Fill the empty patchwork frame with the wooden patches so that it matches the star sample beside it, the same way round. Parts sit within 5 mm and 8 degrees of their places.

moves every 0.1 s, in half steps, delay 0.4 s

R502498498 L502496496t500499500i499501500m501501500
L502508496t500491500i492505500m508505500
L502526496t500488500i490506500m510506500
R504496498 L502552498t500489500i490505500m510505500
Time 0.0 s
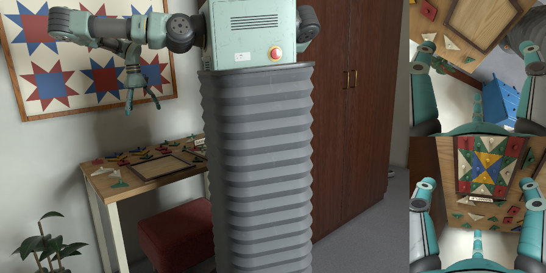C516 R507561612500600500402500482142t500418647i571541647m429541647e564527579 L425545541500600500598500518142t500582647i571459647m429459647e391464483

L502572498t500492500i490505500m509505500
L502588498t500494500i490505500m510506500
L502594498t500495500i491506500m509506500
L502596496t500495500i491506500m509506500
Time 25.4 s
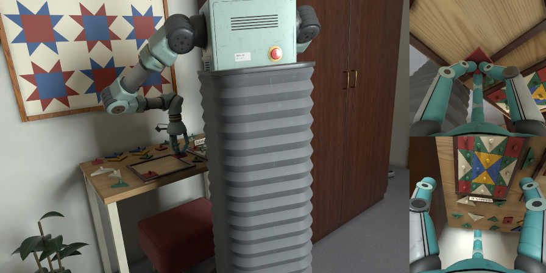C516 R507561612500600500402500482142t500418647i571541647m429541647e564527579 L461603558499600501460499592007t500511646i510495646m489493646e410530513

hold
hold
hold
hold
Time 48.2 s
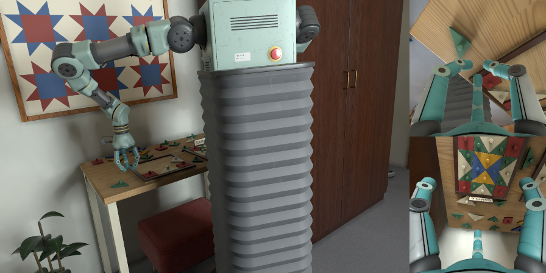C516 R507561612500600500402500482142t500418647i571541647m429541647e564527579 L407602520501600500458501591022t500520646i516491646m483490646e391492476

hold
hold
L504514494
L504532494
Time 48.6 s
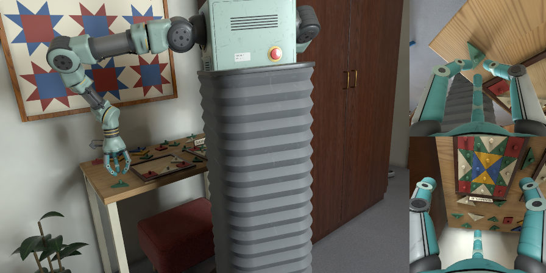C516 R507561612500600500402500482142t500418647i571541647m429541647e564527579 L401603514501600500458500591022t500520646i516491646m483490646e391487474

L506544494
L504544496t500496500i497502500m503502500
L504534498t500495500i496502500m504502500
L502524498t500495500i496502500m504502500
Lt500495500i496502500m504502500
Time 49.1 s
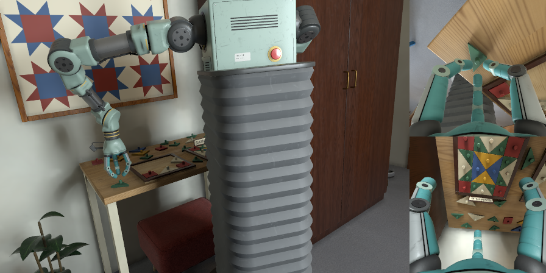C516 R507561612500600500402500482142t500418647i571541647m429541647e564527579 L401606514501600500458501591022t500520646i516491646m483490646e391489474

Lt500495500i496503500m504502500
L502498498t500495500i495503500m504502500
L502494498t500499499i498501499m502501499
L502480498t500496497i494503496m506504496
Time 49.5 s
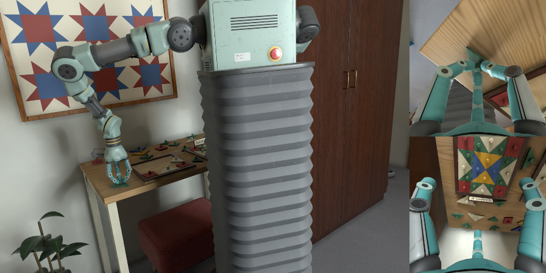C516 R507561612500600500402500482142t500418647i571541647m429541647e564527579 L401613514501600500458501591012t500514647i512493647m487492646e391495476

L504464500t500493496i490506493m510506494
L514446506t500492496i489506493m511506494
L532440516500502500500t500492496m510506494
L565446539500508502500
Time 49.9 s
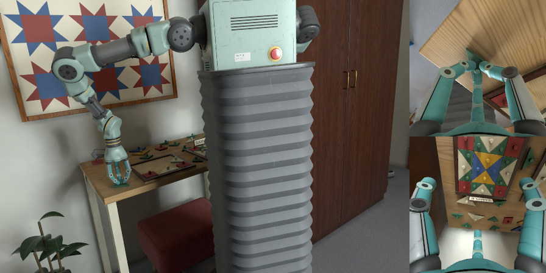C516 R507561612500600500402500482142t500418647i571541647m429541647e564527579 L401612513501600500458501591009t500512646i511494647m489493647e391495475

L597460559500512500500
L623476578500516500500e507566544
L635488586500518500500e513586564
L641496590502520502500
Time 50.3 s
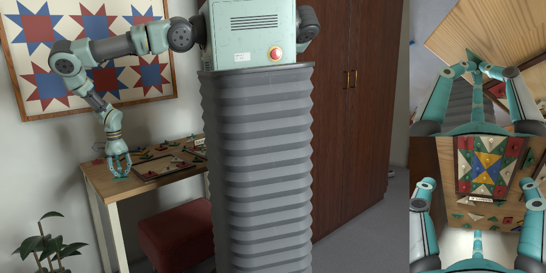C516 R507561612500600500402500482142t500418647i571541647m429541647e564527579 L404605515501600500459500591007t500511646i510495646m489494646e391490474

L641502588502520502500
L637506584500518502500
L629510580500516500500
L605508566500514500500
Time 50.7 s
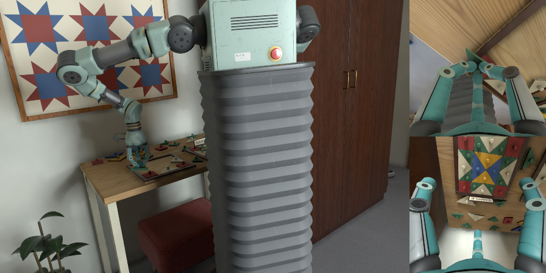C516 R507561612500600500402500482142t500418647i571541647m429541647e564527579 L426601530500600500469500595007t500511646i510495646m489494646e393502483

L577508547500510500500
L546504525
L522500510
hold
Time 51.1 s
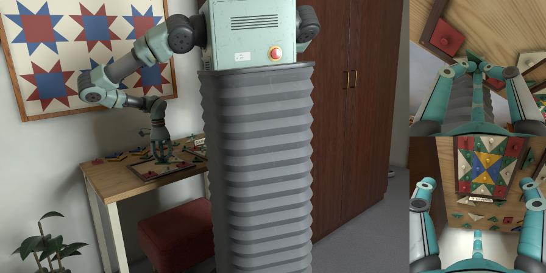C516 R507561612500600500402500482142t500418647i571541647m429541647e564527579 L446603543500600500478500597007t500511646i510495646m489494646e398515496

hold
hold
hold
L500508502500504500500
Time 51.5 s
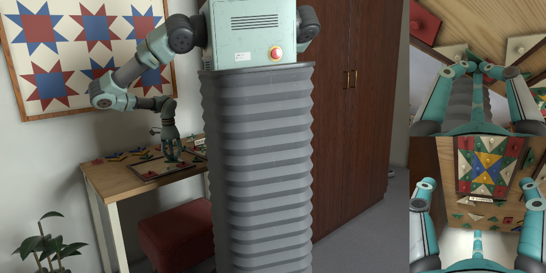C516 R507561612500600500402500482142t500418647i571541647m429541647e564527579 L453604547500600500481500598007t500511646i510495646m489494646e403522504

L498518502500506500500
L498526502500506500500
L500526500
L502524498
L502518498
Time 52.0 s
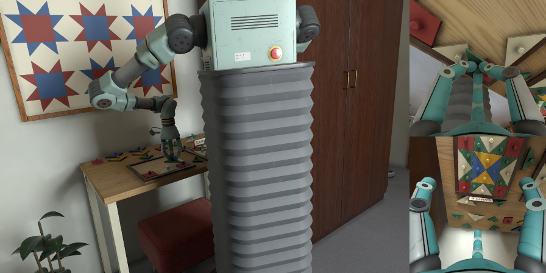C516 R507561612500600500402500482142t500418647i571541647m429541647e564527579 L453604548500600500481500598007t500511646i510495646m489494646e403523504

L502512496
L504508496
L506506494
L506504494
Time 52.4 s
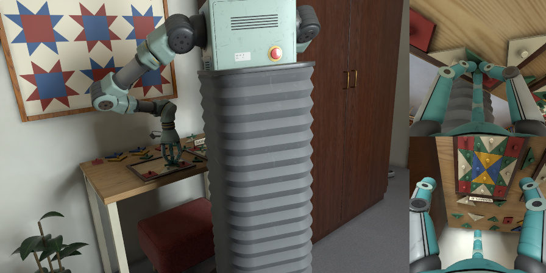C516 R507561612500600500402500482142t500418647i571541647m429541647e564527579 L453609548500600500484500599007t500511646i510495646m489494646e404525504

hold
hold
L502498498
hold
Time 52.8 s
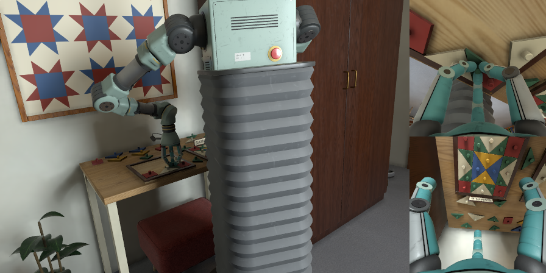C516 R507561612500600500402500482142t500418647i571541647m429541647e564527579 L453611548500600500484500599007t500511646i510495646m489494646e405526504

hold
Lt500496498i495503497m505503497
L502496498t500501500i499500500m501500500
Lt500502500i501499500m499499500
Lt500503500i502499500m498499500
Lt500503500i503498500m497498500
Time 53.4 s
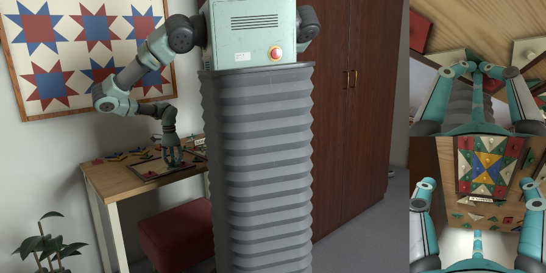C516 R507561612500600500402500482142t500418647i571541647m429541647e564527579 L453612547500600500484500599008t500511646i510495646m489494646e405526504

Lt500504500i504497500m496498500
Lt500504500i504498500m497498500
Li503498500
hold
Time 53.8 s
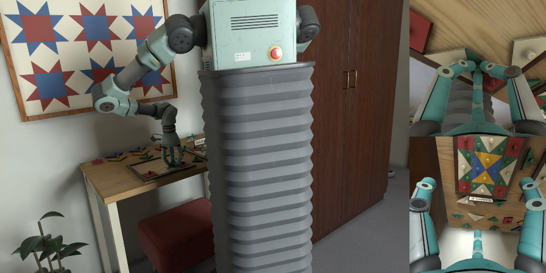C516 R507561612500600500402500482142t500418647i571541647m429541647e564527579 L453612547500600500484500599012t500514646i512493646m487493646e405526504

hold
hold
L504480500
L508462502500504500500
L526446518500516500500
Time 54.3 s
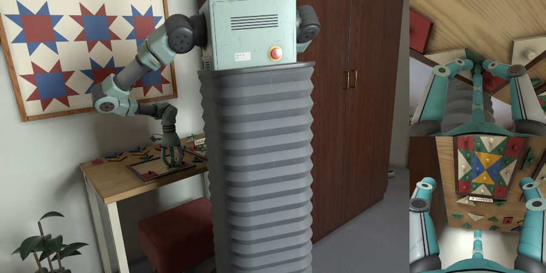C516 R507561612500600500402500482142t500418647i571541647m429541647e564527579 L453611547500600500484500599022t500519646i516491646m484491646e405526504

L547444535500532500500
L573456557500546500500
L591472571500554500500
L597488577500556502500
L595500575500554502500
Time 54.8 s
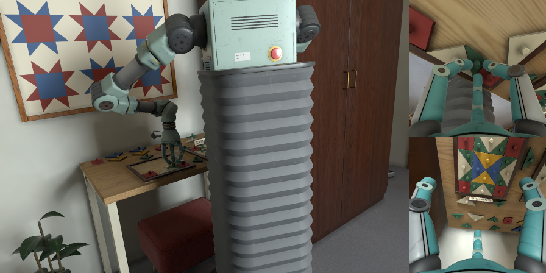C516 R507561612500600500402500482142t500418647i571541647m429541647e564527579 L454607548500600500486500599022t500519646i516490646m484491646e404524505

L577504561500542500500
L557504545500530500500
L534502525
hold
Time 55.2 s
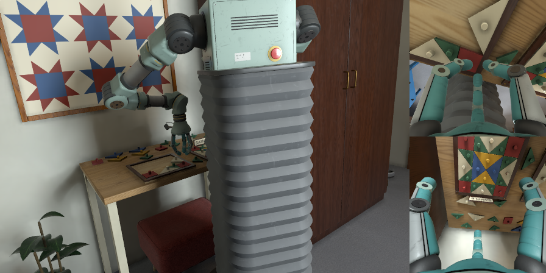C516 R507561612500600500402500482142t500418647i571541647m429541647e564527579 L467602559500600500515500599022t500519646i516490646m484491646e411526521

hold
hold
hold
L502514500
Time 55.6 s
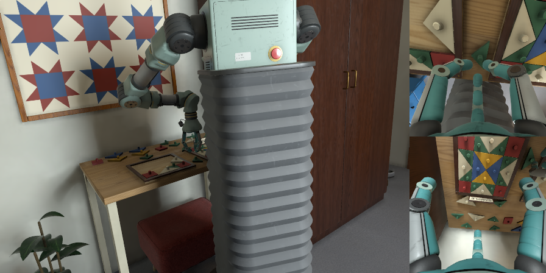C516 R507561612500600500402500482142t500418647i571541647m429541647e564527579 L478603568499600500535500594022t500519646i516490646m484491646e421528533

L502532500
L502546498
L502546498t500496500i497502500m503502500
L502536498i496502500m504502500
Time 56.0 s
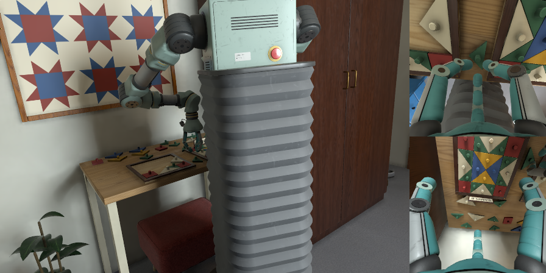C516 R507561612500600500402500482142t500418647i571541647m429541647e564527579 L479603568500600500535500594022t500519646i516490646m484491646e421529533

L502524498t500496500i496502500m504502500
Lt500496500i496503500m504502500
Lt500496500i496503500m504502500
Lt500496500i496503500m504502500
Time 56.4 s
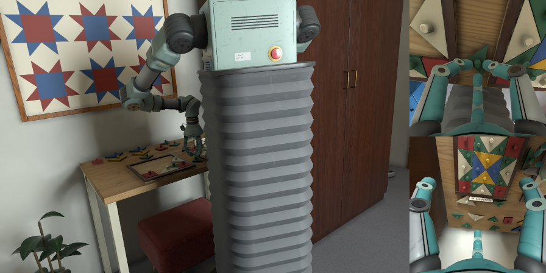C516 R507561612500600500402500482142t500418647i571541647m429541647e564527579 L479610569500600500535501594018t500517646i515491647m485491646e423532531

L502496498t500499500i498501499m502501499
L502482498t500496498i494503496m505503497
L500464498t500493496i489506493m509506494
L486446494500492500500t500492495i489506493m511506493
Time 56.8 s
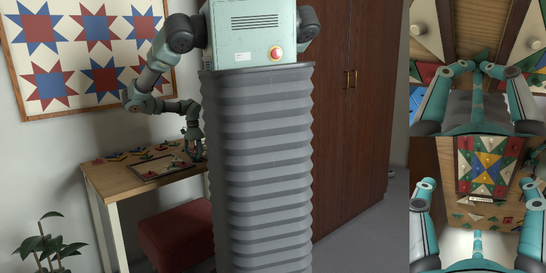C516 R507561612500600500402500482142t500418647i571541647m429541647e564527579 L479613569500600500535500594010t500513647i512493647m489493647e423533531

L468440486500480500500m510506494
L442448473500452500500
L423464463500424500500
L411486457500406500500
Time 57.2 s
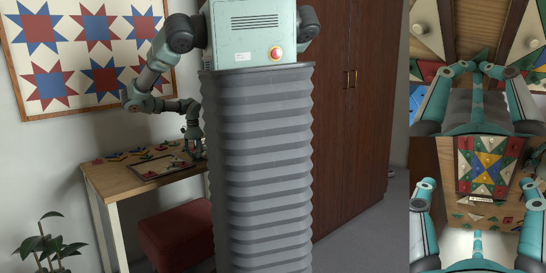C516 R507561612500600500402500482142t500418647i571541647m429541647e564527579 L479610568500600500535500594008t500512646i510494646m490494646e422531531

L411500459500402500500
L426508467500420500500
L446506475500444500500
L470504486500470500500
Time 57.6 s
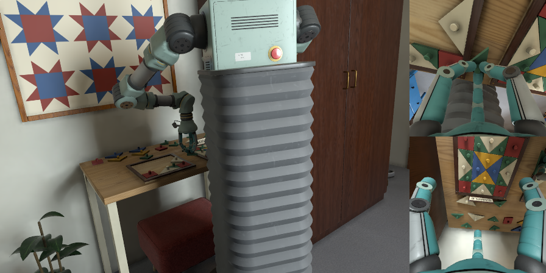C516 R507561612500600500402500482142t500418647i571541647m429541647e564527579 L469602564500600500506500600007t500512646i510494646m490494646e413527521

hold
hold
hold
hold
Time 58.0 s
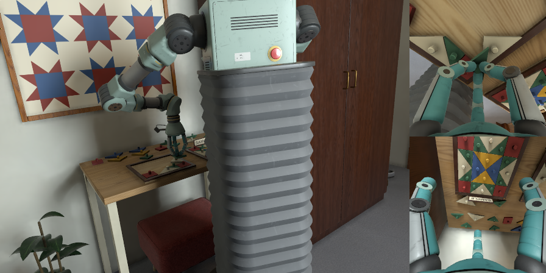C516 R507561612500600500402500482142t500418647i571541647m429541647e564527579 L456603559500600500463500593007t500512646i510494646m490494646e408527511

L502506498
L500518498
L502526498
L502528498502502500500
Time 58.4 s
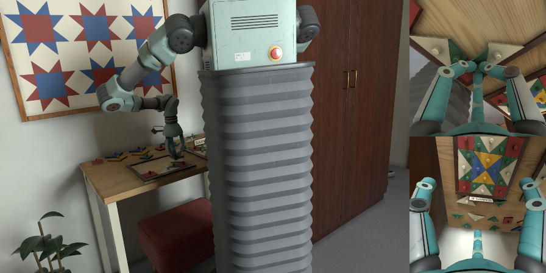C516 R507561612500600500402500482142t500418647i571541647m429541647e564527579 L455604559500600500460500592007t500512646i510494646m490494646e407527510

L502524498
L502518498
L504512500
L504508502
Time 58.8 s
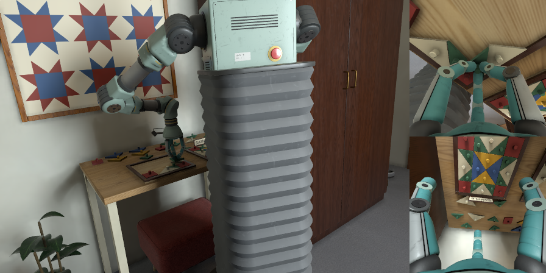C516 R507561612500600500402500482142t500418647i571541647m429541647e564527579 L455607559501600500460500592007t500512646i510494646m490494646e408528510

L504506502
L504504500
hold
hold
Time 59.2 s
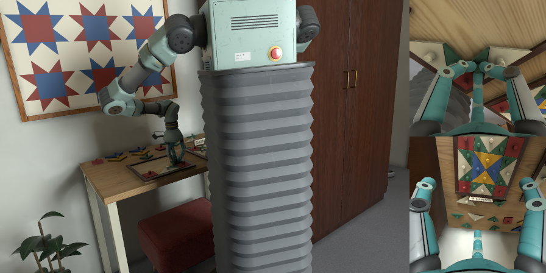C516 R507561612500600500402500482142t500418647i571541647m429541647e564527579 L455611559501600500461500592007t500512646i510494646m490494646e409530509

hold
Lt500494497i493504496m508504496
Lt500498499i497502499m503501499
L502496500t500501500i501500500m499500500
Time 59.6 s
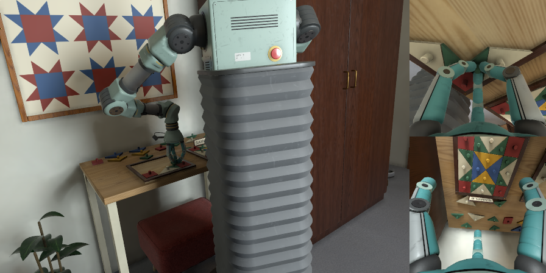C516 R507561612500600500402500482142t500418647i571541647m429541647e564527579 L456612559501600500461500592007t500512646i510494646m490494646e410531510

Lt500502500i502499500m498499500
Lt500502500
L502496498
Lt500503500i503498500m497498500
Lt500503500m496498500
Lt500503500i503498500
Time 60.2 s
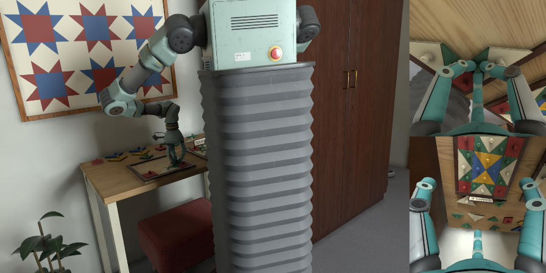C516 R507561612500600500402500482142t500418647i571541647m429541647e564527579 L456611559501600501461500592011t500513646i512494646m488494646e410531510

Lm498499500
Lt500502500
hold
hold
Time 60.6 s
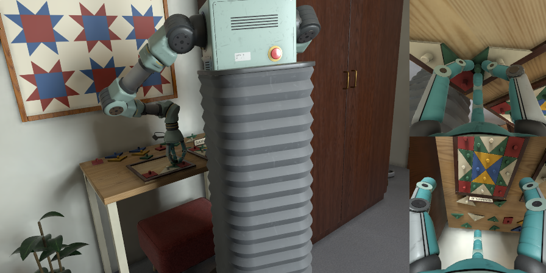C516 R507561612500600500402500482142t500418647i571541647m429541647e564527579 L456611559501600501461500592019t500518646i515491646m484491646e410531510

hold
R504486498 L502464498
R504474498 L500426498500498500500
R502458498 L490386500500494500500
R502452498 L478366498500490502500
R502454498 L466356497498488502500
R504460500 L458352497498486500500
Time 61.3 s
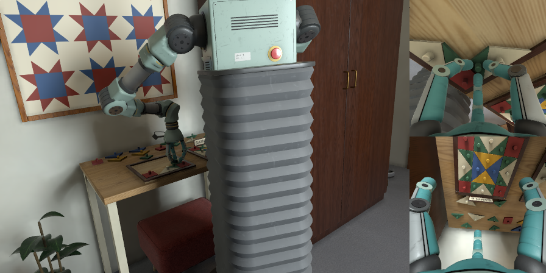C516 R507560612500600500402500482142t500418647i571541647m429541647e564526579 L456607559501600501460500592021t500519646i516491646m484491646e408529510

R508474504 L454350499498484500500
L456350501498484500500
L456354501498484502500
L460360499498484502500
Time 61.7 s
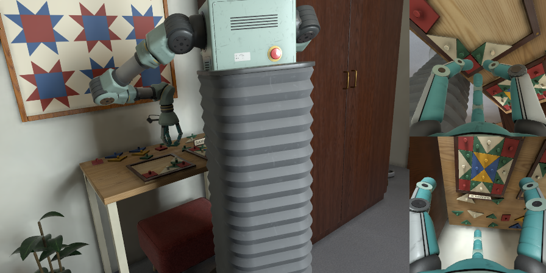C516 R506553611500600500402500482142t500418647i571541647m429541647e565522582 L451587558500600501456499590021t500519646i516491646m484491646e403520510

L468384500498488500500
L478412500498492500500
L490448502
hold
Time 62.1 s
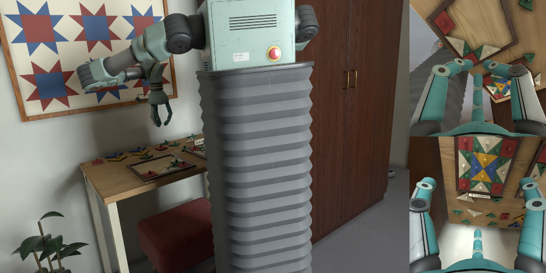C516 R506551611500600500402500482142t500418647i571541647m429541647e565520583 L442563558500600500447500585021t500519646i516491646m484491646e396506508

hold
hold
hold
hold
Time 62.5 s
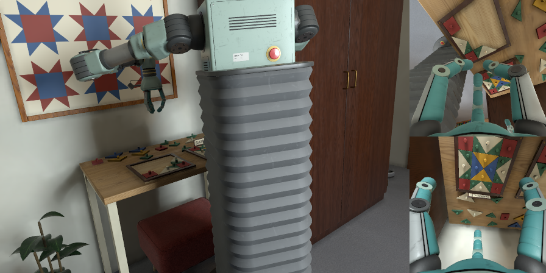C516 R506551611500600500402500482142t500418647i571541647m429541647e565520583 L438549558500600500443500582021t500519646i516491646m484491646e394497506

L508496500
L510496502
L512496504
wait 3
R494496506t500504500i497498500m503498500
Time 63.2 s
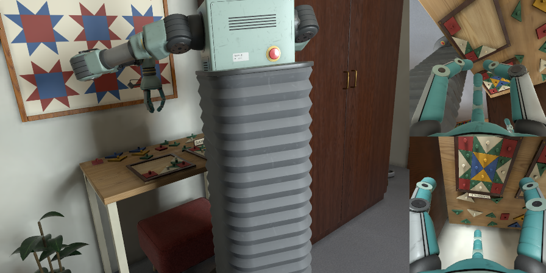C516 R506551611500600500402500482142t500418647i571541647m429541647e565520583 L438549558500600500443501582021t500519646i516491646m484491646e394497507

R476496504t500512500i490494500m510494500
R462496501t500512500i490494500m510494500
R456496493t500509499i491495499m509495499
R466494491t500506500i491495500m509495500 L494498492502498500500
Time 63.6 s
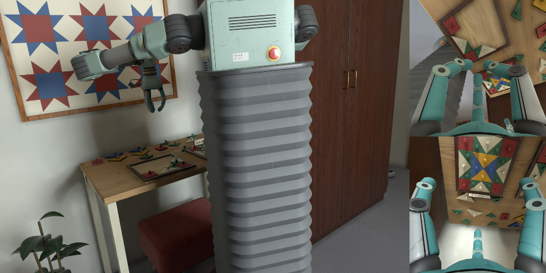C516 R506551611500600500402500482142t500419647i570540647m430540647e565520583 L438549559500600500443500582021t500519646i516491646m484491646e394497507

Rt500505500i490495500m510495500
Rt500505500i490494500m510494500
Rt500507500i490494500m510494500
R508498500t500508500i490494500m510494500
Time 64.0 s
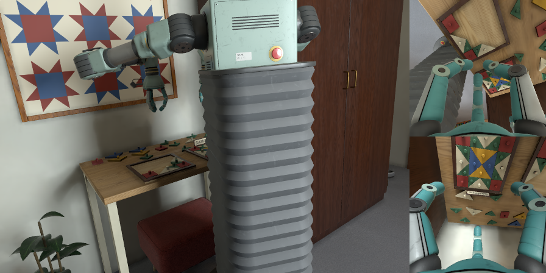C516 R501552612500600499402500482118t500432647i558533647m442533647e559519581 L440549560500600499444501583021t500519646i516491646m484491646e394497507

Rt500508500i490494500m510494500
Rt500508500i490494500m510494500
Rt500508500i490494500m510494500
Rt500509500i489494500m511494500 B500501499
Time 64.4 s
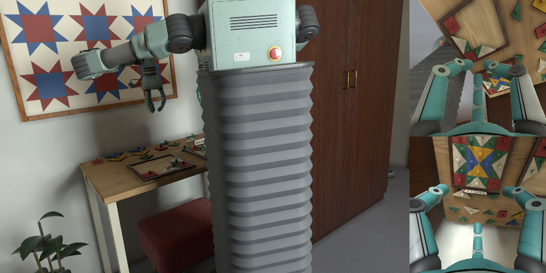C516 R499551611500600500402500482094t500440647i546527647m454527647e557518581 L439549559500600500443500582021t500519646i516491646m484491646e394496506

Rt500511500i489494500m511494500 B497506493
Rt500512500i489494500m511494500 B492517482
Rt500512500i489494500m511494500 B486529470
Rt500512500i495497500m505497500 B482540459
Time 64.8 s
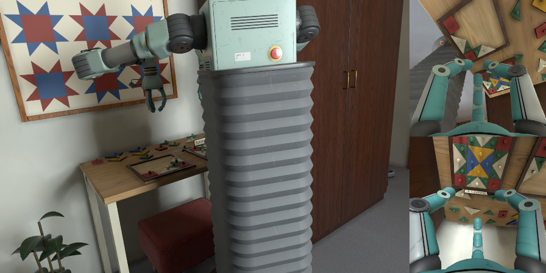C516 R499551612500600500402500482069t500450647i534520647m466520647e557518581 L439549559500600500443500582021t500519646i516491646m484491646e394496506

Rt500513500i495497500m505497500 B479548451
Rt500513500i496498500m504498500 B477553446
Rt500503499i493496498m507496498 B477554445
Rt500511495i483490491m517490491 B478551446
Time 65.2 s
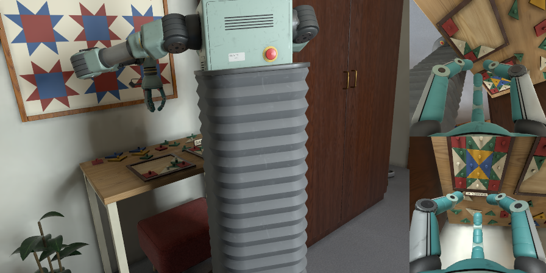C516 R501551609500600499401500488039t500465647i521512647m479512647e555518576 L437548560499600500448500585021t500519646i516491646m484491646e389496508

Rt500504499i496497498m504497498 B480545452
Rt500511497i491495495m509495495 B484537460
Rt500497502i509505504m491505504 B488527472
Rt500497502 B493515484
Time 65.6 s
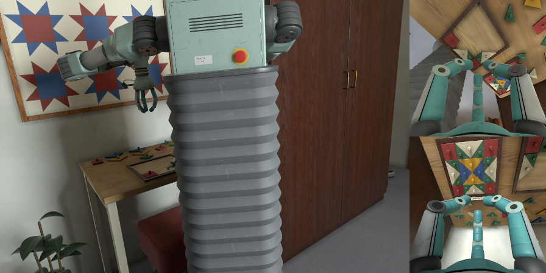C516 R498551599500600500400500504022t500477646i515509646m485509646e549518559 L428549561500600500462500593021t500519646i516491646m484491646e374496518

hold
hold
hold
hold
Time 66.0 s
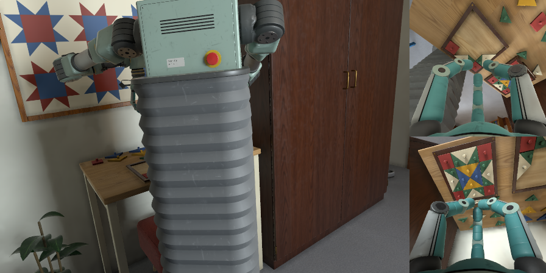C516 R497551595500600500401500515011t500484645i511506644m489506644e544519547 L424549564500600500472500596021t500519646i516491646m484491646e365497529

hold
hold
hold
hold
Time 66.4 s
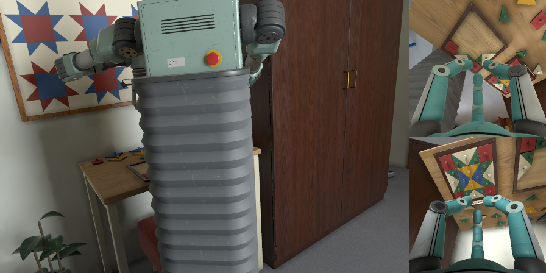C516 R499551595500600500401500515021t500481646i516509646m484509646e543519547 L425549564499600500473500596021t500519646i516491646m484491646e365497529

hold
R504498498 L504498498
R502504496e492504500 L502502498e500506500
R500514496e492516500 L500514496e500518500
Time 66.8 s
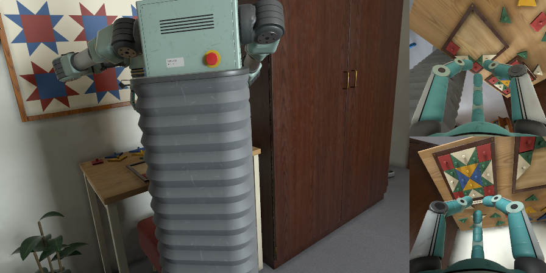C516 R498551594500600500401500515021t500481646i516509646m484509646e543518547 L424549564500600500472500596021t500519646i516491646m484491646e364496528

R500528496e494530500 L500528496e500532502
R500542496e494544500 L500544496e502548502
R502554496e492554498 L502556498e502556502
R502556496e492556498 L502556498e502556502
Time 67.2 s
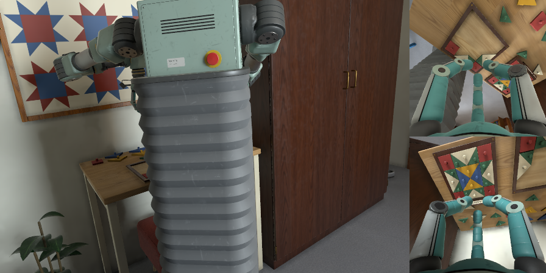C516 R498552594500600500401500515021t500481646i516509646m484509646e543519546 L424549564500600500472500596021t500519646i516491646m484491646e364497528

R502554498e492554498 L502554498e502556502
R502550498e492552500 L502550496e502554502
R502550496e492552500 L502548496e502554502
R502546496e494550500 L502546496e502552502
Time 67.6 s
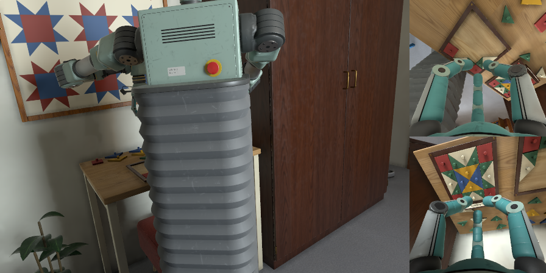C516 R498561594500600500401500515021t500481646i516509646m484509646e542528546 L424559564500600500472500596021t500519646i516491646m484491646e364505528

R502544496e494548502 L502544498e502550502
R502546498e494548502 L502546498e502552502
R502548498e494550500 L502548498e502552502
R502548498e494550502 L502548498e502552502
